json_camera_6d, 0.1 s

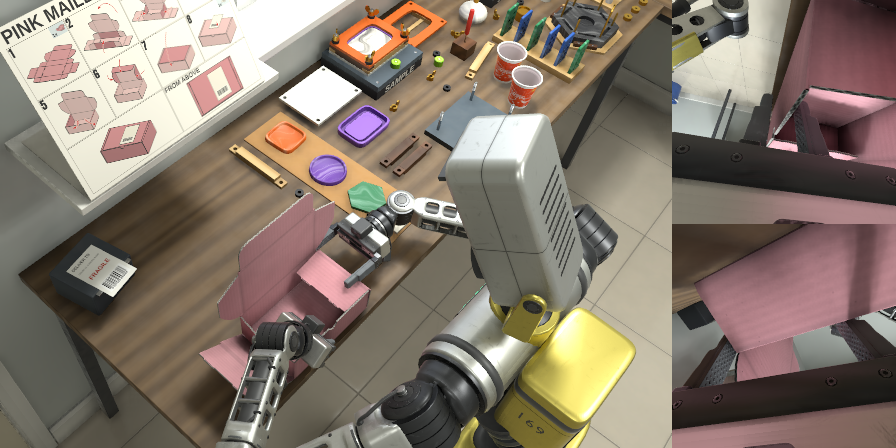R -12 86 1469, -73 58 -36, 68 52 -52, 108. L -28 226 1396, 35 13 93, -76 -54 37, 26. Base. Camera 1303, 8 -59 -80
{"right": {"position": [-0.012, 0.086, 1.469], "rotation": [0.112, 0.625, 0.773, 0.675, 0.523, -0.520], "gripper": 0.108}, "left": {"position": [-0.028, 0.226, 1.396], "rotation": [-0.549, 0.831, 0.087, -0.758, -0.540, 0.365], "gripper": 0.026}, "base": [0.000, 0.000, 0.000]}

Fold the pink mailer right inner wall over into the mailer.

{"right": {"position": [-0.012, 0.089, 1.472], "rotation": [0.114, 0.612, 0.782, 0.674, 0.531, -0.514], "gripper": 0.108}, "left": {"position": [-0.028, 0.226, 1.396], "rotation": [-0.547, 0.833, 0.082, -0.763, -0.537, 0.361], "gripper": 0.026}, "base": [0.000, 0.000, 0.000]}
